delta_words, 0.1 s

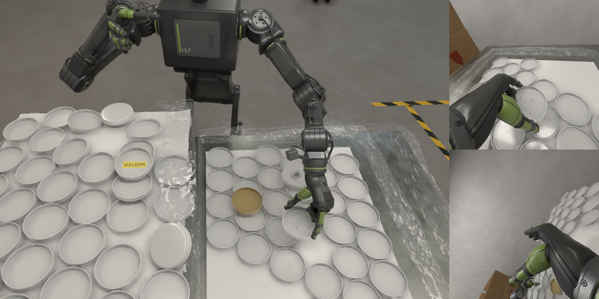R -213 400 785, 83 -14 -53, -54 2 -84, 96, tips 15 -12 123, 21 106 124, 4 106 125, -13 107 122, -28 104 102. L 214 781 446, -39 88 -27, -55 1 83, 63, tips 15 7 124, 15 -99 125, 6 -45 63, -10 -41 57, -22 -42 51. Camera 880, 0 74 67, 100 -1 0

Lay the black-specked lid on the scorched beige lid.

R right 0 tipaway 0 L left 41 up 3 away 31 tipaway 0 close 15t500486502i500514502r500500500l500500500
